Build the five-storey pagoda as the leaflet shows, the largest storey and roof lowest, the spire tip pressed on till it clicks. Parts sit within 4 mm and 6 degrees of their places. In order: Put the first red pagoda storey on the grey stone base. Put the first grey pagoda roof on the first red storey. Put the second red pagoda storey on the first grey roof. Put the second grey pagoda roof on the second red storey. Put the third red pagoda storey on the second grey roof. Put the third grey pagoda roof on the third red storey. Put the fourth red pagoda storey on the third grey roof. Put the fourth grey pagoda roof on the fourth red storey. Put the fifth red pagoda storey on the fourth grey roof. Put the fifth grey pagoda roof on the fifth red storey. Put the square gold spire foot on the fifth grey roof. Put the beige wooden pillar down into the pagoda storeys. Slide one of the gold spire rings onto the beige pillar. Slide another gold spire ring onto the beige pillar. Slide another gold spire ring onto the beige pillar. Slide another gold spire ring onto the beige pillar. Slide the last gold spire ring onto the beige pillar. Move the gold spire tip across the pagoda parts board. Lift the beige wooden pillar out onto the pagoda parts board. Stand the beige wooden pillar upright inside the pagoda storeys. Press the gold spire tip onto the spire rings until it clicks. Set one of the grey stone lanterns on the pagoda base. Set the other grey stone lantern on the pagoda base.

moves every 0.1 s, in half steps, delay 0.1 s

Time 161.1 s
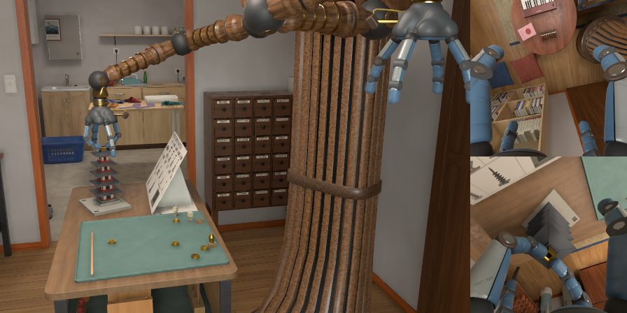C515 R360618728500600500418500442018t500482664i616500677m500520663r384500677e438511785 L598530502500600500428500569195t500610679i610500679m500390679r390500679e517488562

Rt500498500i518500490r482500490
R497498499i520500488m500499500r480500488
R497486499t500500499i518500488r482500488
R494482490500502500500i512500491r487500491
R487488472500504500500i508500493r491500493
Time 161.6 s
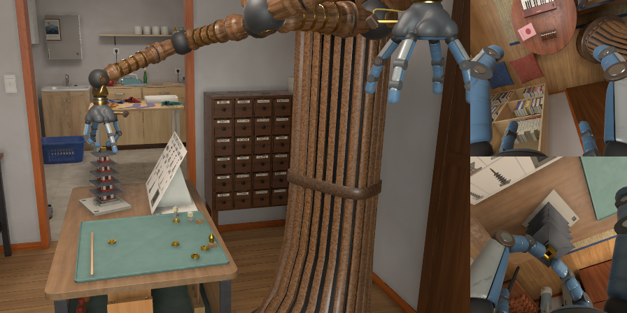C515 R360615727500600500418500443021t500480663i639500663m500520663r362500664e439510785 L598530502500600500428500569195t500610679i610500679m500390679r390500679e517488562

R481500451502504499500i505500496r495500496e468496464
R473510430502506499500e457500447
R474520413500510500500e456512438
R481532406500510500500r500500499e462522436
R492542404500510500500e466528434
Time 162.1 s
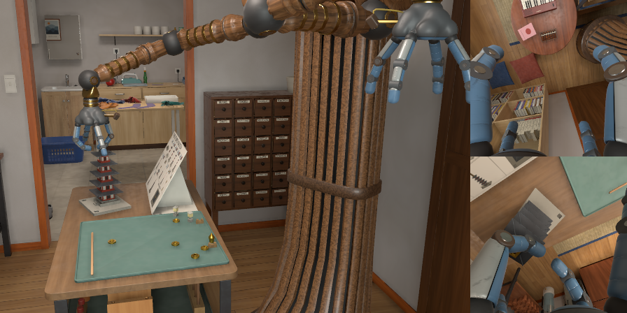C515 R355617709500600500414500448021t500480663i646500658m500520663r354500658e430511774 L598530502500600500428500569195t500610679i610500679m500390679r390500679e517488562

R501552407498510501500r498500498e472534437
R507560410498510501500i500500499e478538438
R512564414500510500500e482538438
R518566416500510500500i501500499e484538437
R519566417499510503500
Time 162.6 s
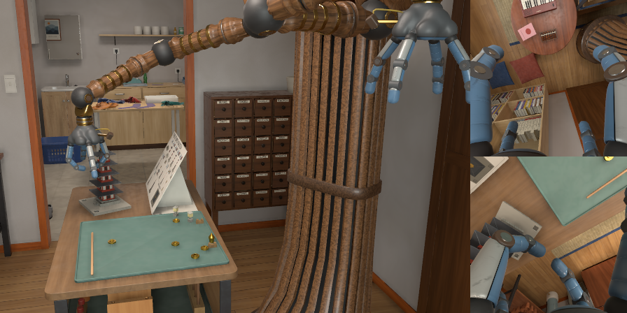C515 R357631684501600500410501457021t500480663i645500658m500520663r356500659e423521756 L598530502500600500428500569195t500610679i610500679m500390679r390500679e517488562

R522568418499510503500
R523570420498508501500
R522568422498508501500
R522566425498510501500e497532431
R520560431500508500500e500530432
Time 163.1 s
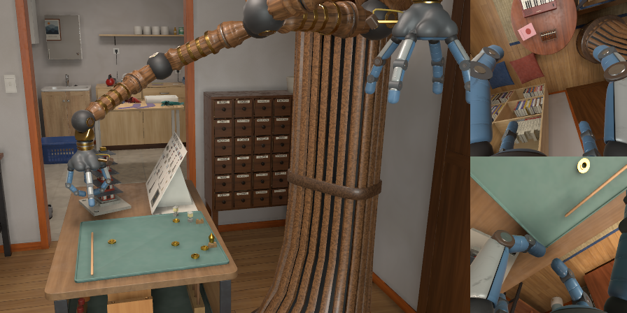C515 R364650662501600500406501466021t500480663i646500657m500520663r356500659e421534737 L598530502500600500428500569195t500610679i610500679m500390679r390500679e517488562

R517554440501506502500e504530439
R514546451499506503500
R510538463498504501500
R506530475498502501500
R503522486
